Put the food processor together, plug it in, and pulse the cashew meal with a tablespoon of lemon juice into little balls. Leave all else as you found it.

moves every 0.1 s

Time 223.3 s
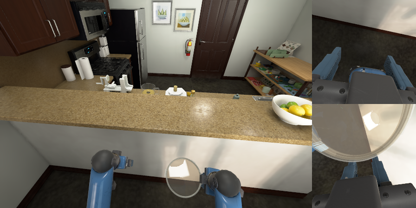C537 R563667317504591541527460588033e554659228 L465660344508588546599500483094e449659256 E510537

R500499499 E575504
hold
hold
hold
hold
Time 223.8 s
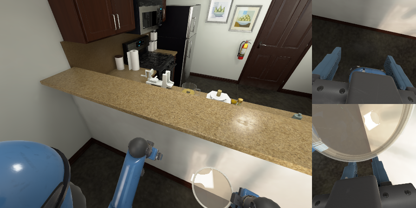C538 R584666297514591538548460578033e552659214 L495660349519588543591500458094e458659268 E525538

hold
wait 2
B501499499
B501498494
B502495486
B503492478
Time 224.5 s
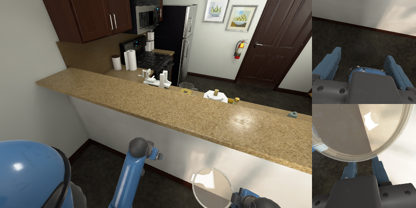C538 R584666297515591538548460578033e553659214 L496660349520588543591500458094e458659267 E525538

B504489471
B504487463
B505484456
B505482450
B506480445
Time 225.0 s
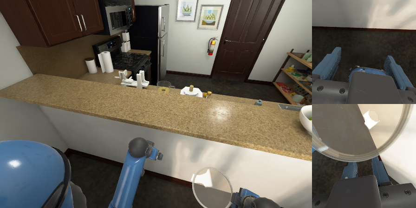C538 R584666297514591538548460578033e551659215 L496660349520588543591500458094e456659267 E525538

B507478439
B507476434
B507475430
B507473426
B508472423
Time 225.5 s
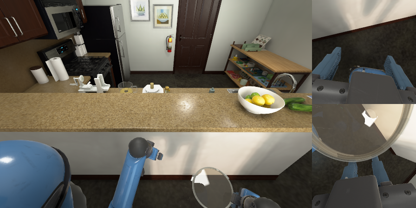C538 R584666297514591538548460578033e551659215 L496660349519588543591500458094e455659266 E525538

B508471421
B508471420
B508471419
B508471419
B508471420
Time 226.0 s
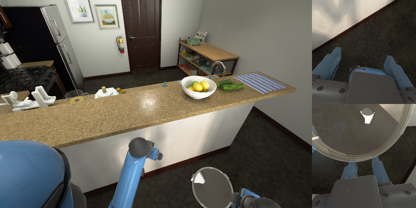C538 R584666297514591538548460578033e550659215 L496660349519588543591500458094e455659266 E525538

B508471422
B508472424
B507474428
B507475431
B507477435
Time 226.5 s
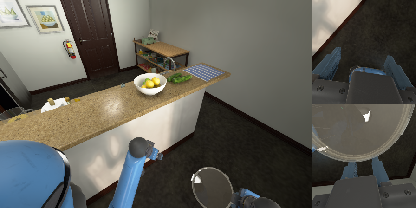C538 R584666297514591538549460578033e550659215 L495660349519588543591500458094e455659267 E525538

B506479441
R499499500 B506481446
B506483452
B505485459
B504487466
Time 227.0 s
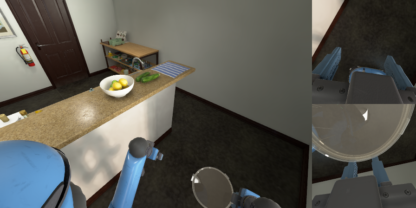C538 R584667297514591538549460578033e551659215 L495660349519588543591500458094e456659267 E525538

B503490473
B502493481
B501496489
hold
B501500500
